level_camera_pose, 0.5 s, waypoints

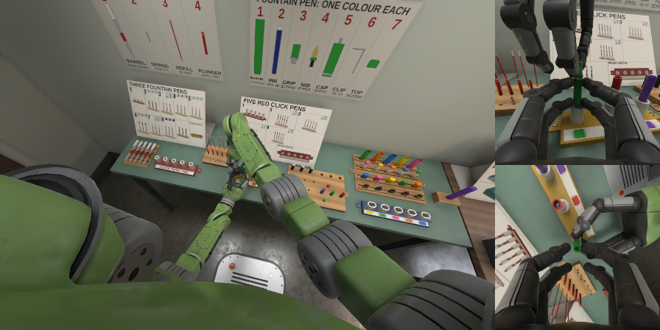R -39 734 453, 0 100 0, -61 0 -79, 19, tips 18 -17 147, 18 17 146, -18 17 146, -18 -17 146. L -27 780 435, 36 2 93, 93 0 -36, 10, tips 18 13 146, 18 -13 146, -18 -13 146, -18 12 146. Base. Camera 835, 0 86 52, 100 0 0
R490683363500600500439500421019t500500500i500500500m500500500r500500500 L493695359536502593593500464010t500500500i500500500m500500500r500500500 B500500500

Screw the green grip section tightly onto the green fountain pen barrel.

R490683358500600500547500411018i500499500 L493695359536502593593500464000t500497499i500506498m500505499r500494498
